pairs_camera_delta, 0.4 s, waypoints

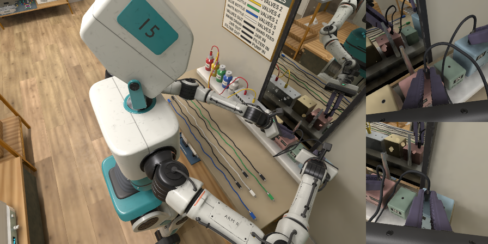R 565 136 891, 58 -11 81, 72 54 -44, 13. L 500 60 992, 83 35 44, 0 78 -62, 13. Base. Camera 942, -1 -63 -78

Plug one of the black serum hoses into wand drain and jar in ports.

R: position x=+0 y=+12 z=+15 rotation rx=-0.3 ry=-0.5 rz=+0.4 grip=-13 | L: position x=+0 y=+12 z=+16 rotation rx=-0.2 ry=-0.6 rz=+0.5 grip=-13 | base forward=+0 left=+0 turn_left=+0.0
